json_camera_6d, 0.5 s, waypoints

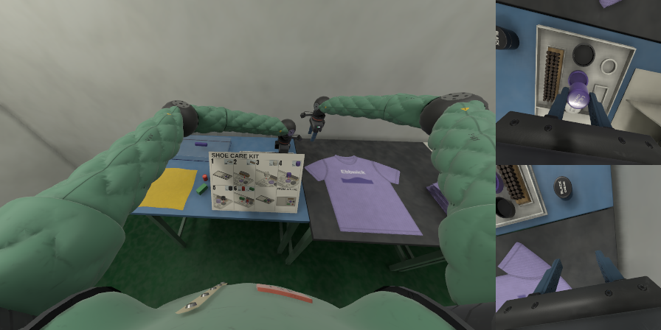R 398 -183 1039, 0 66 75, 5 -75 66, 63. L 193 -45 973, 0 66 75, -8 75 -66, 36. Base. Head 0 48. Camera 774, 0 -66 -75
{"right": {"position": [0.398, -0.183, 1.039], "rotation": [-0.999, -0.040, 0.033, 0.052, -0.752, 0.657], "gripper": 0.063}, "left": {"position": [0.193, -0.045, 0.973], "rotation": [0.997, 0.058, -0.052, -0.078, 0.746, -0.662], "gripper": 0.036}, "base": [0.000, 0.000, 0.000], "head": [-0.002, 0.839]}

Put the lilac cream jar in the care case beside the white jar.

{"right": {"position": [0.397, -0.184, 1.038], "rotation": [-0.999, -0.039, 0.035, 0.052, -0.752, 0.657], "gripper": 0.063}, "left": {"position": [0.204, -0.037, 0.985], "rotation": [0.999, 0.037, -0.038, -0.053, 0.753, -0.655], "gripper": 0.026}, "base": [0.000, 0.000, 0.000], "head": [-0.001, 0.838]}
